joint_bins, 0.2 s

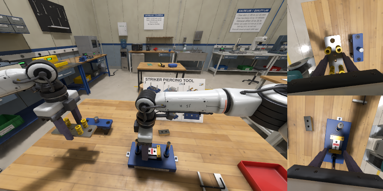R joints 98 8 -100 93 -82 81 -8, 412 28 71, 0 0 -100, -100 -2 0, 70. L joints 102 69 -88 111 -81 100 -45, 406 334 158, 0 0 -100, 100 2 0, 58. Torso joints 387. Base. Camera 160 10 500, 86 9 -51, 11 -99 0

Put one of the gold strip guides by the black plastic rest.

127 127 127 128 126 126 129 139 128 128 128 128 128 128 128 95 128 128 128 128
